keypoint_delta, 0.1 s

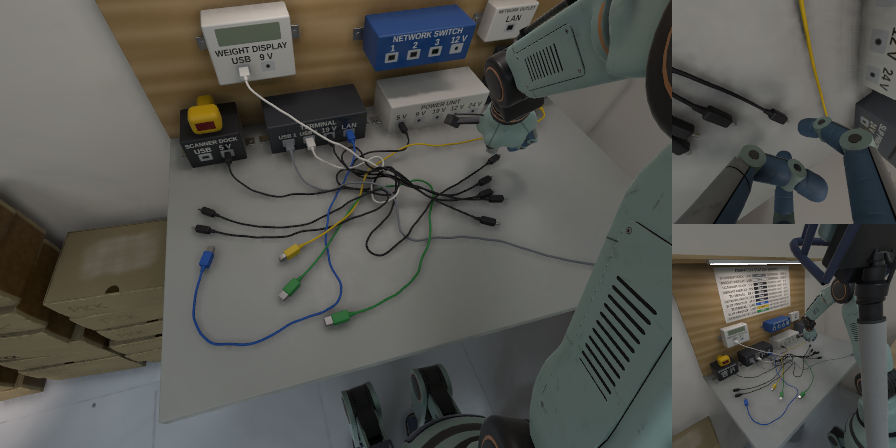R 334 465 507, 33 87 37, 59 -50 64, 36, tips 0 28 102, 22 12 147, -22 12 146. Base. Head -15 56. Camera 1371, 0 83 56, 100 0 0

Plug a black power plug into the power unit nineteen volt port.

R499503501498503496505498501t500500500i500500500m499500500 B500500500
